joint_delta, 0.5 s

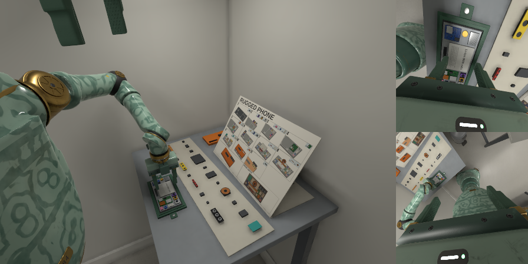R joints 148 -3 -95 63 -89 135 -159, 344 54 598, 0 0 -100, 0 -100 0, 110. L joints 36 81 -71 125 -143 75 146, 277 365 46, 0 -1 -100, 90 44 -1, 62. Torso joints 377. Base. Camera 479 -217 603, -9 86 -50, 100 5 -8

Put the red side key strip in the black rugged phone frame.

L537504510497532534296500 B500500500
